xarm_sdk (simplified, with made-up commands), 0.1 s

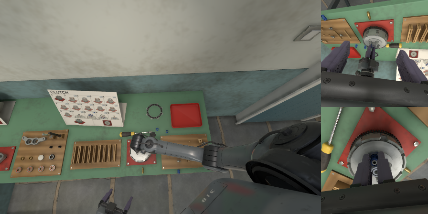R 349 -11 859, 0 0 -100, -99 -15 0, 16. L 211 205 1009, 27 -48 -83, 85 53 -2, 94. Base. Head -39 69. Camera 203 -36 1803, 28 -23 -93, -64 -77 0
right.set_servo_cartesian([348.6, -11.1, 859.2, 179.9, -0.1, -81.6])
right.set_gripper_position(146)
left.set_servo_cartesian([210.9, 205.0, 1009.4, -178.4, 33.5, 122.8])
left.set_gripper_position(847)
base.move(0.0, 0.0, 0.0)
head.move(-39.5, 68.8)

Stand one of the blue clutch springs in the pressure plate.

right.set_servo_cartesian([348.6, -11.2, 859.1, 179.9, -0.1, -81.6])
right.set_gripper_position(281)
left.set_servo_cartesian([210.9, 205.1, 1009.7, -178.4, 33.5, 122.8])
